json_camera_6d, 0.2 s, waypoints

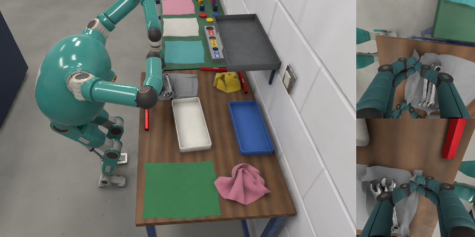R -120 -125 1515, -1 68 73, -97 16 -16, 0, tips 0 -6 142, 12 7 144, -12 7 144. L -121 -274 1619, 0 67 74, 99 -9 8, 0, tips 0 6 144, 12 -7 145, -12 -6 145. Base. Camera 1045, -1 -68 -74
{"right": {"position": [-0.120, -0.125, 1.515], "rotation": [0.226, 0.711, -0.666, -0.974, 0.158, -0.162], "gripper": 0.000, "thumb": [0.000, -0.006, 0.142], "index": [0.012, 0.007, 0.144], "middle": [-0.012, 0.007, 0.144]}, "left": {"position": [-0.121, -0.274, 1.619], "rotation": [-0.125, -0.733, 0.669, 0.992, -0.091, 0.085], "gripper": 0.000, "thumb": [0.000, 0.006, 0.144], "index": [0.012, -0.007, 0.145], "middle": [-0.012, -0.006, 0.145]}, "base": [0.000, 0.000, 0.000]}

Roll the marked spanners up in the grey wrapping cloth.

{"right": {"position": [-0.120, -0.125, 1.516], "rotation": [0.226, 0.711, -0.666, -0.974, 0.158, -0.162], "gripper": 0.001, "thumb": [0.000, -0.005, 0.143], "index": [0.012, 0.006, 0.144], "middle": [-0.012, 0.006, 0.144]}, "left": {"position": [-0.121, -0.274, 1.620], "rotation": [-0.125, -0.732, 0.670, 0.992, -0.091, 0.085], "gripper": 0.000, "thumb": [0.000, 0.004, 0.143], "index": [0.012, -0.007, 0.145], "middle": [-0.012, -0.003, 0.144]}, "base": [0.000, 0.000, 0.000]}
